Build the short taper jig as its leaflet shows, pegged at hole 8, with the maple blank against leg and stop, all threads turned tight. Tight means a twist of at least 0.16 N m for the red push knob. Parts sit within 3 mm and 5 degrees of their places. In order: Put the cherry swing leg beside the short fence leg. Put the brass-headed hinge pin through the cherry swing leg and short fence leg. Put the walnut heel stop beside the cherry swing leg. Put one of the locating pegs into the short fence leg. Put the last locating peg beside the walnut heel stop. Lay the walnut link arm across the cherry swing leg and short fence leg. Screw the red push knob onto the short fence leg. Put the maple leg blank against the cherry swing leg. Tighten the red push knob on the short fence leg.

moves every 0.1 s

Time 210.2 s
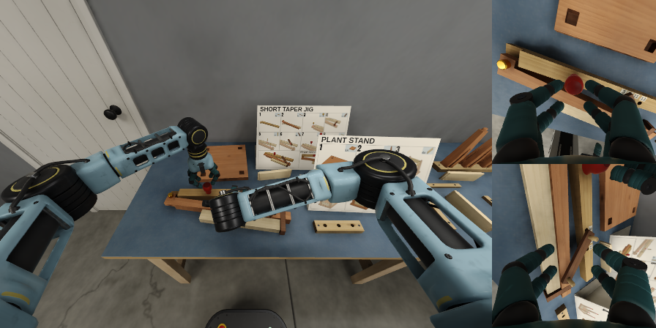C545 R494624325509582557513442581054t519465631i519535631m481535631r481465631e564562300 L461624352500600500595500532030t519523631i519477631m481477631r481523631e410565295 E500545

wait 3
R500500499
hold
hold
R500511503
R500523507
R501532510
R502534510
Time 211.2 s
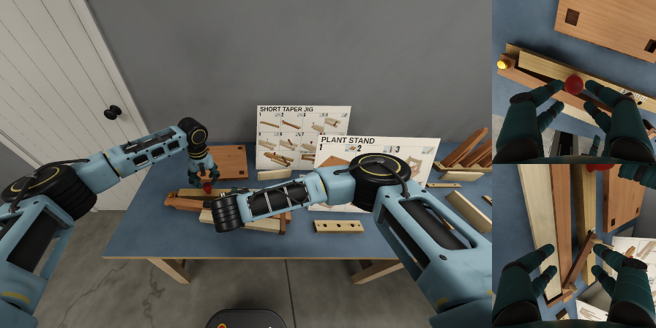C545 R494629327509582557513442581054t519465631i519535631m481535631r481465631e563565300 L461624352500600500595500532030t519523631i519477631m481477631r481523631e410565295 E500545

R502529508
R501522504500500501500
R501517501
R500513499e497504499
R500509497
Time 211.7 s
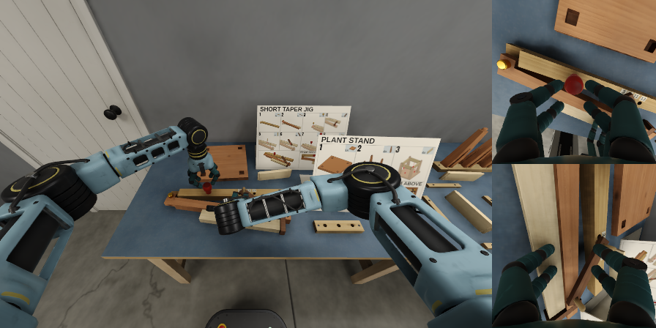C545 R494638329509582557513443581053t519466631i519535631m481535631r481466631e562570299 L461624352500600500595500532030t519523631i519477631m481477631r481523631e410565295 E500545

R499506494
R499505493t500497501r500497501
R498504492t500495501r500495501
R498503490t500493501r500492501
R498502489t500491501r500490501
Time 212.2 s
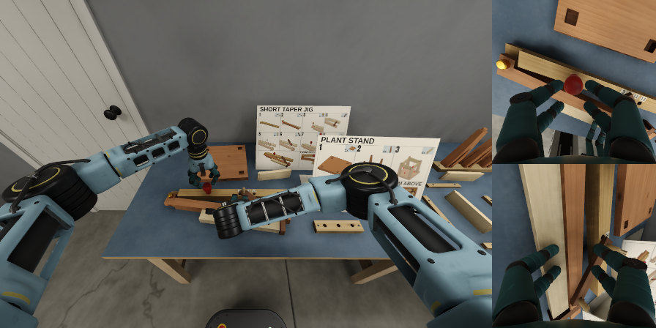C545 R493639327509582557513443581048t519471630i519535631m481535631r481471630e561570299 L461624352500600500595500532030t519523631i519477631m481477631r481523631e410566295 E500545

R498498491t500489501r500489501
R499493494t500488501r500488501
R501487497t500488501r500488501
R502483498r500490501
R503479499t500496500r500498500
